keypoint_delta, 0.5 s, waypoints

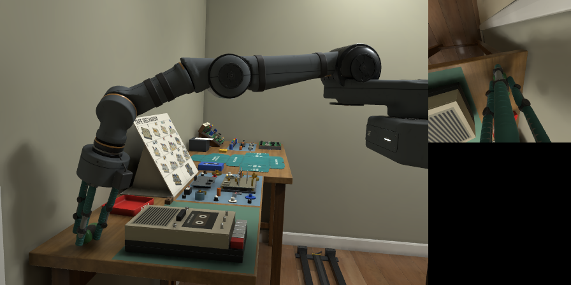R -280 315 759, -29 95 9, -84 -21 -50, 39. Base. Camera 350, 0 13 99, 100 -3 0

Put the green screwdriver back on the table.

R499505502483496483523506511 B500500500
